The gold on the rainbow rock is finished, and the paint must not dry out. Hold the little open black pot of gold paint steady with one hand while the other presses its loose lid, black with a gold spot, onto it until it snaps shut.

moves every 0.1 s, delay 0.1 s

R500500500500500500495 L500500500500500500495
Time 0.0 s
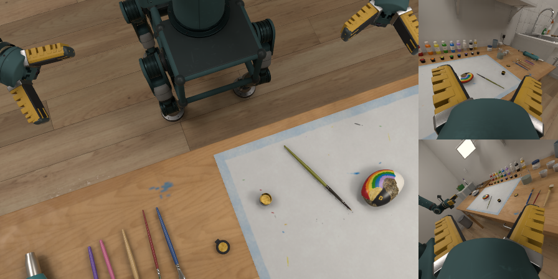C572 R435670328590507457458543420087e399591386 L579672351475507404403505526087e598590427

R504502496501500502500 L499502496501502499500
R511506491502501506490 L496505491504505497490
R522511482503502510500 L493510483506508496500
R532516474503503512484 L490515475507510495495
R537519470504503513500 L488518471508511494500
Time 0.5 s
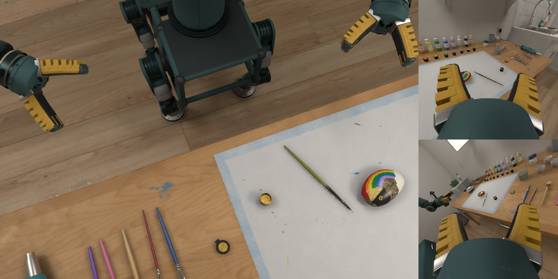C572 R446675319587522455450540423072e403590383 L576677342463517409408508538074e597591422

R538520469504503513494 L487518470508510494494
R539520469504503513500 L487517470508510494500
R539521469504503514494 L486518470508511495494
R538521468504503514500 L487519471508511495500
R538521468504503514494 L486519471508510494494
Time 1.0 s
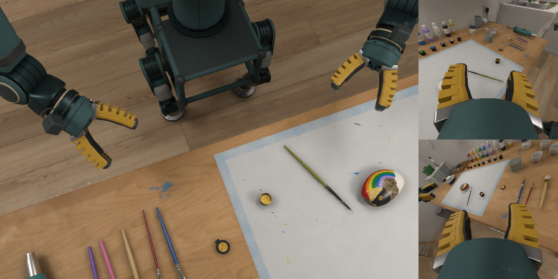C572 R466686302577545454438532428059e411594371 L569687327449534421419510557060e595597410

R538522469504503513500 L486519471508510494500
R538522469504503513493 L485520472508511494494
R538523468504503514500 L486520472508511494500
R537523468504503514493 L485520473508510494494
R535524469504503513500 L484520474508510494500
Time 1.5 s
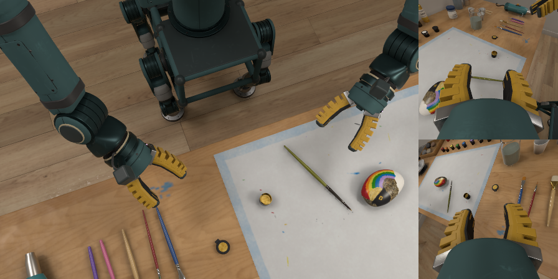C572 R486698286562565455429522433046e426602356 L560698312439550438433509573050e587606395

R534525469503503513494 L484521475508510494494
R535528469503503514500 L483522475508510494500
R534529469504503514500 L482523477507510494500
R530527473504503513500 L483521481507511494500
R524523478503503513500 L485518486508511494500
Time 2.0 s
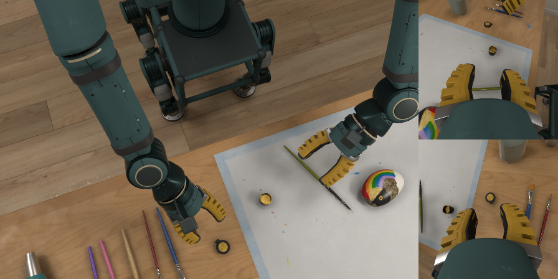C572 R502712272545579458423510437042e460611346 L552708301436563457448505585045e573618381

R514519485503503513500 L488513491507509495500
R508513491503503511500 L491508495506508496500
R504506495501502508500 L496504498504506497500
R501502498500501504500
hold
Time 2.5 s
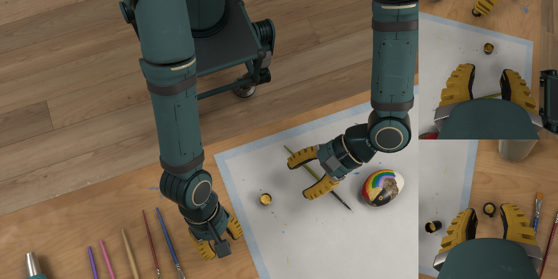C572 R506718267530587460420500440042e482618348 L548713298435571471459500591045e566624375

hold
hold
hold
R503505496
R506510492
R507513491 L500501500
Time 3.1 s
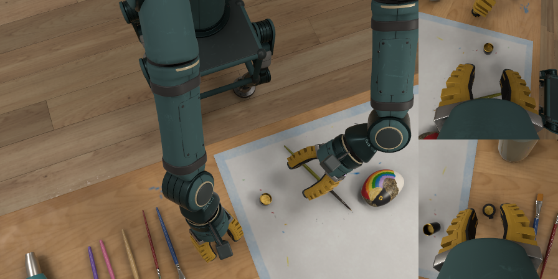C572 R508720265530587460420500440042e484621347 L548712298435570471459500591045e566624375

R505512492
R503509496500500500500
R501506498
R500503499
hold
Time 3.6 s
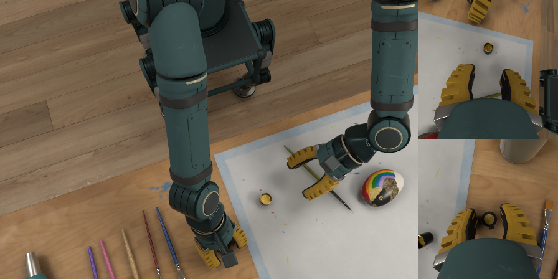C572 R509724263530587460420500440042e485626346 L548713298435570471459500591045e566624375

R500501500500500500483
hold
hold
hold
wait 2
R501500500
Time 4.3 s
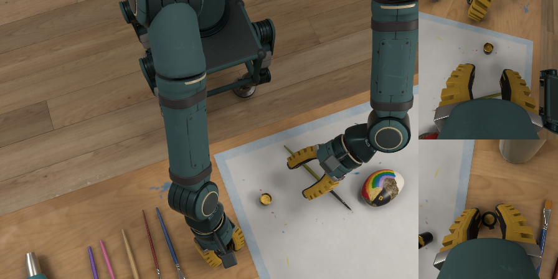C572 R509724263530587460420500440028e485626346 L548713298435570471459500591045e566624375

R501498500
R501494500
R500489500
R500490500
R500495500
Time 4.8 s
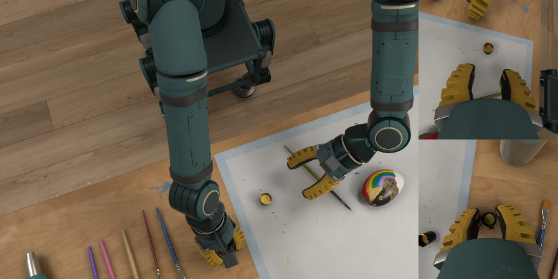C572 R509721263530587460420500440027e485624347 L548713298435570471459500591045e566624375

hold
hold
R500496500500497500500
R500491501500494500500 L499501499
R501485502500489500500
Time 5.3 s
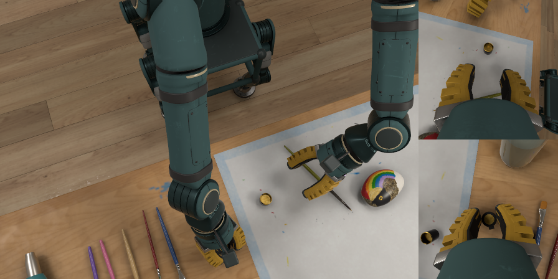C572 R509718264532587461423500437027e484622347 L548713298435570471459500591045e566624375

R503480504500484500500 L498502498
R505474507500481500500 L498502498
R507472511500480500500 L498503499
R511476517501481500500 L498503499
R515483522501481500500 L498502499
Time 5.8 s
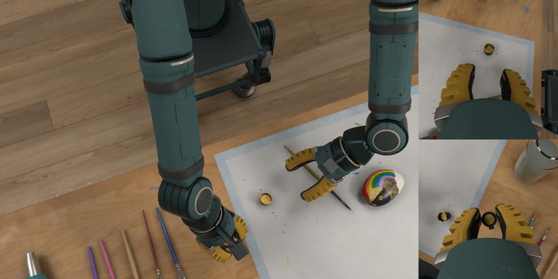C572 R511707267541587472444499417027e480614349 L547714297435570471459500591045e565625375

R517491526500481500500 L498502498
R517500527500481500500 L498502498
R517509527501481500500 L498502499
R516515524501481500500 L499502498
R513518520501480499500 L499502498
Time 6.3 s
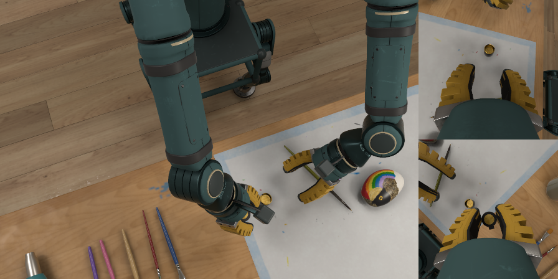C572 R520706281548587488476500403027e479611350 L546715296435570471459500591045e564626374

R509518516500481499500 L498502499
R506516511500481500500 L498502499
R505513508500482500500 L499502499501500500500
R503510505500489500500
R501507503500496500500 L499501500
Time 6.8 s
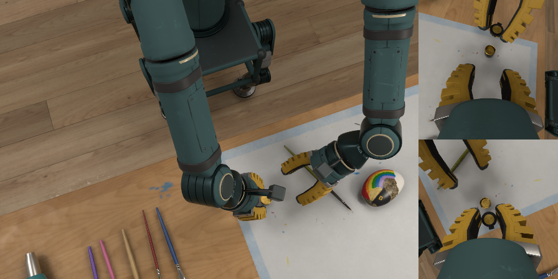C572 R524714288550587505510500400027e479618347 L546716296435571471459499591045e564628374

L499500500
hold
hold
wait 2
R507500500
R513501501
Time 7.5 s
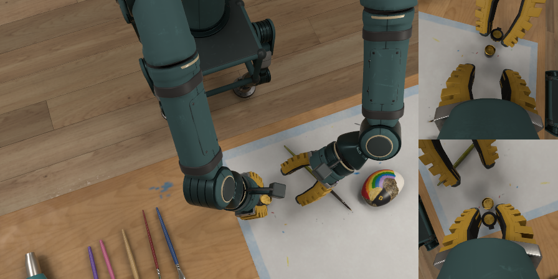C572 R525715288550587505511500401027e480619347 L545716296436571471459499591045e564628374

R517502502
R515503502
R511504501
R506504501
hold
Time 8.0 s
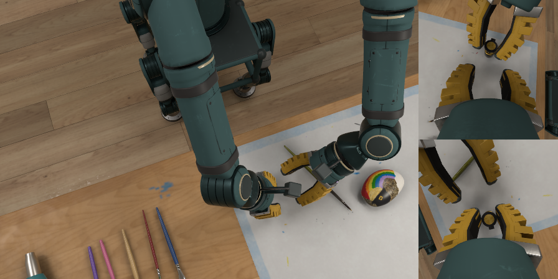C572 R532717289550587505511500401027e484621347 L545716296435571471459499591045e564628374

hold
R500500500
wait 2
R500502500
R500503500
R500503500
R500503500
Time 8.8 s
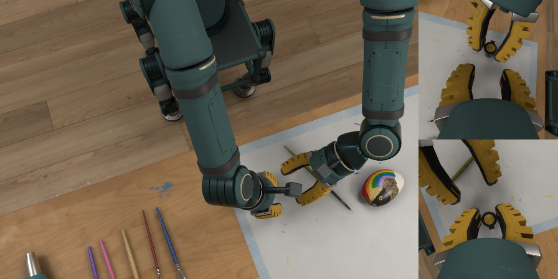C572 R532718289550587505511500401027e484622347 L545716296435571471459499591045e564628374

hold
R500501500
R500501500
R500501500500500500518
R500501500
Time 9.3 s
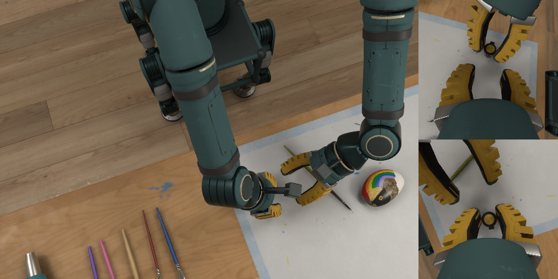C572 R532719289550587505511500401027e484623347 L545716296435571471459499591045e564628374

hold
hold
hold
hold
hold
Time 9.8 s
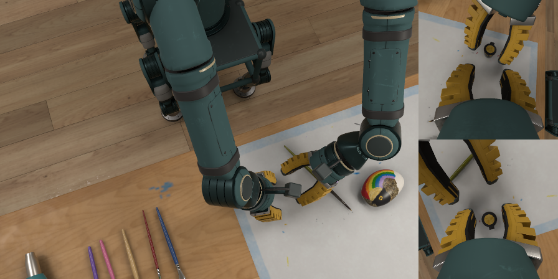C572 R532719289550587505511500401046e484623347 L545716296435571471459499591045e564628374

hold
R500496500501498499500
R499492501501496497500
R497489505502494493500
R495489509503491490500
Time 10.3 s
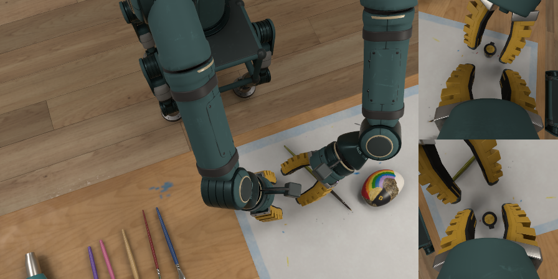C572 R532717289552585508515500401046e481622346 L545716296435571471459499591045e564628374

R493491511504490488500
R492494513504489488500 L499501499
R492499513503489489500 L494503497
R493502511503489489500 L487506494
R496505508503491490500 L478510490
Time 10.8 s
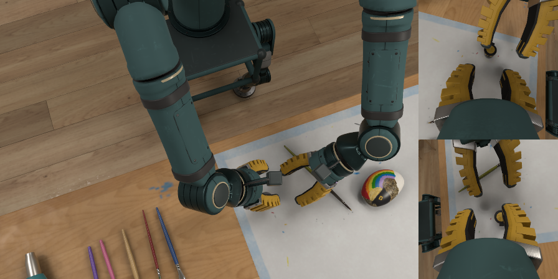C572 R528714296565572524533501406046e470624343 L544717295435571471459499591045e562629373

R498505504503493491500 L473513488499500499500
R499503502502495495500 L473513488
L479510490
R501500500 L485506493
L492503496
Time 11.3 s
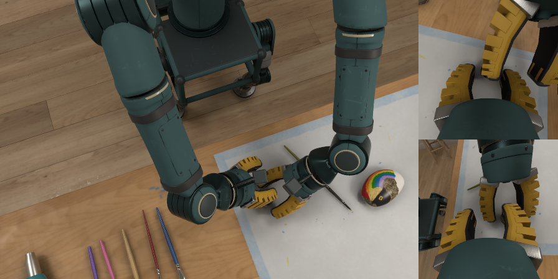C572 R527715297569565532542500409046e468629341 L531723289436571471459500591045e555636370

L496502498
hold
hold
L500501500500500500490
L500501500500500500490
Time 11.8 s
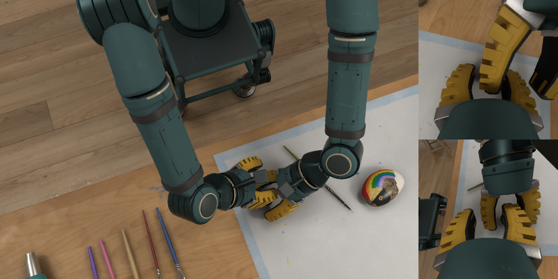C572 R527715297569565532542500409046e468629341 L530723289436571471459500591045e555637370

L500501500500500500490
hold
L500501500500500500490
L500501500500500500490
L500501500500500500490
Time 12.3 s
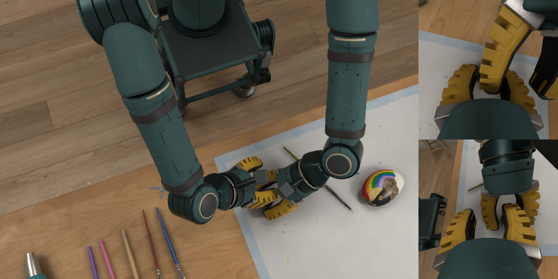C572 R527715297569565532542500409046e468629341 L530723289436571471459500591037e555637370

hold
L500501500500500500490
hold
hold
hold
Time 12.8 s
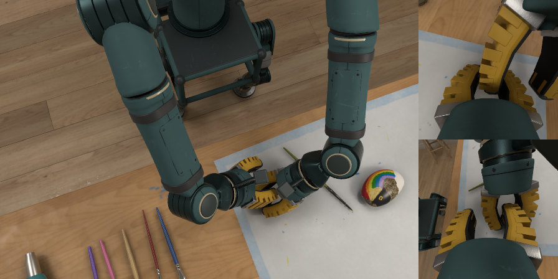C572 R527715297569565532542500409046e468629341 L530723289436571471459500591025e555637370

hold
hold
hold
hold
hold
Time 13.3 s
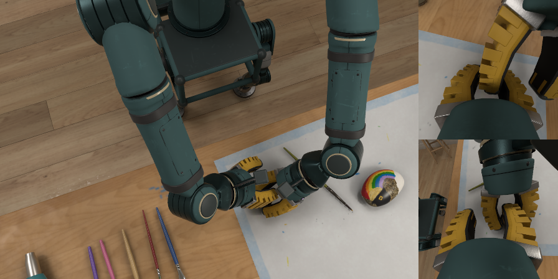C572 R527715297569565532542500409046e468629341 L530723289436571471459500591025e555637370

hold
hold
hold
hold
R500504500500500499500
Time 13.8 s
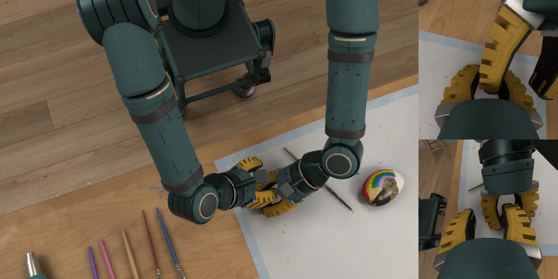C572 R527715297569565532542500409046e468629341 L530723289436571471459500591025e555637370

R500508500
R499509500
R500508500
R500508500e504505500
R499510500
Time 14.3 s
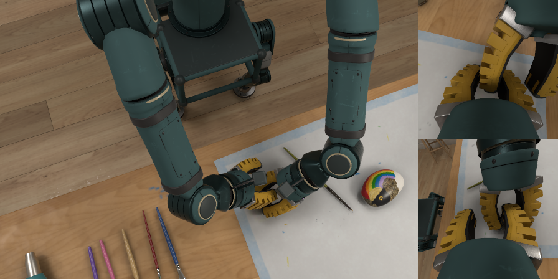C572 R528718297570564532542499409046e469632340 L530723289436571471459500591025e555637370

R499511501
R499512501
R499512501
R499513501
hold
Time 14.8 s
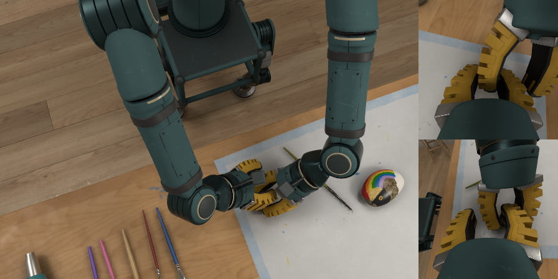C572 R528719297571564531542497409045e469632340 L530723289436571471459500591025e555637370

hold
hold
hold
hold
hold
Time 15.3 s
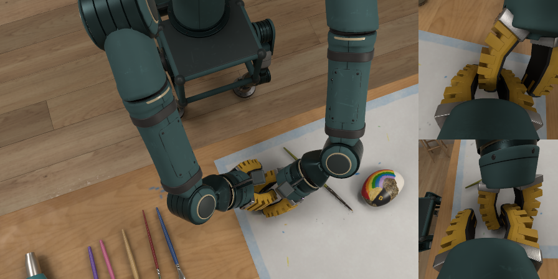C572 R528719297571564530542496409045e468632340 L530723289436571471459500591025e555637370

hold
hold
hold
hold
hold
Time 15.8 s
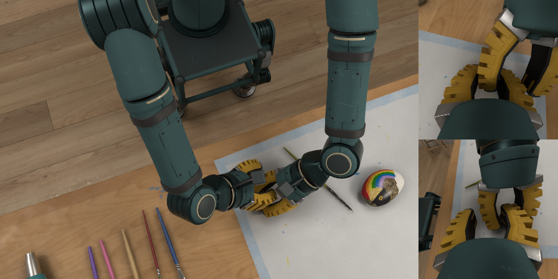C572 R528719297571564530542496409045e468632340 L530723289436571471459500591025e555637370

hold
hold
hold
hold
hold
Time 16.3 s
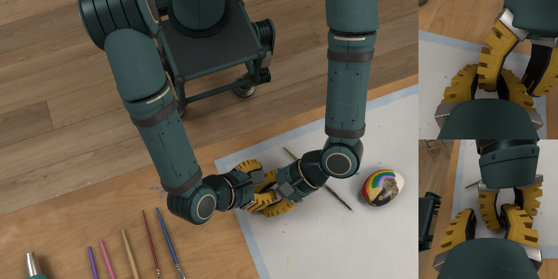C572 R528719297571564530542496409045e468632340 L530723289436571471459500591025e555637370

hold
hold
hold
hold
hold
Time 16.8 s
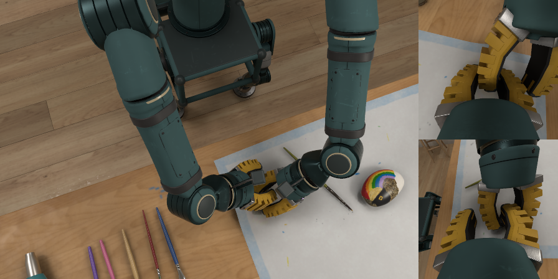C572 R528719297571564530542496409045e468632340 L530723289436571471459500591025e555637370

hold
R499511502
R499502502
R498492501504501503500 L500501499500500500526
R494484499502503503500
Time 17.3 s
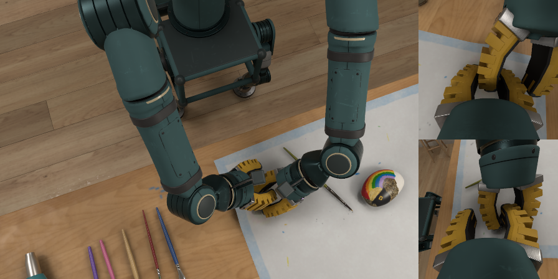C572 R527718297570564531542498409046e468630341 L530723289436571471459500591025e555637370

R487478496500504504500
R476474492499505506500
R469471489499506507500
R466471489499506506500
R464472489499506506500
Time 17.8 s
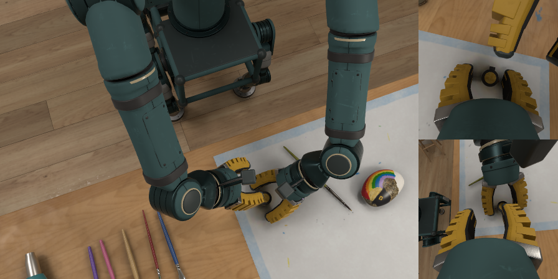C572 R515704293566571523532501405046e463616345 L530723289436571471459500591051e555637370

R461474489498506506500
R463476490498506506500 L501499500
R469481491498506506500 L503493502
R475484492498506507500 L506486504500499500500
R483490495499506506500 L510475509502494498500e499466507
